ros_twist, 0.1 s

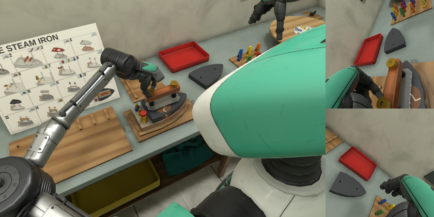R 382 -416 303, 0 0 -100, 98 -20 0, 96, tips 15 -12 123, 21 106 124, 4 106 125, -13 107 122, -28 104 102. L 519 -52 150, 2 -4 -100, -41 91 -5, 9, tips 14 -30 124, 15 -63 125, 7 -44 68, -10 -41 61, -21 -40 55. Base. Camera 73 240 655, 53 -40 -75, -63 -78 -2

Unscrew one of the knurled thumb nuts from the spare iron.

right_twist: {linear: {x: 0.000, y: 0.000, z: 0.000}, angular: {x: 0.00, y: 0.00, z: 0.00}}
right_gripper: {position: 0.096}
right_thumb: {thumb_x: 0.000, thumb_y: 0.000, thumb_z: 0.000}
right_index: {index_x: 0.000, index_y: 0.000, index_z: 0.000}
right_middle: {middle_x: 0.000, middle_y: 0.000, middle_z: 0.000}
right_ring: {ring_x: 0.000, ring_y: 0.000, ring_z: 0.000}
right_little: {little_x: 0.000, little_y: 0.000, little_z: 0.000}
left_twist: {linear: {x: -0.002, y: 0.004, z: 0.001}, angular: {x: 0.00, y: 0.03, z: 1.83}}
left_gripper: {position: 0.000}
left_thumb: {thumb_x: 0.000, thumb_y: 0.000, thumb_z: 0.000}
left_index: {index_x: 0.000, index_y: 0.000, index_z: 0.000}
left_middle: {middle_x: 0.000, middle_y: -0.001, middle_z: -0.014}
left_ring: {ring_x: 0.001, ring_y: -0.005, ring_z: -0.015}
left_little: {little_x: 0.000, little_y: 0.000, little_z: 0.000}
cmd_vel: {linear: {x: 0.000, y: 0.000}, angular: {z: 0.00}}
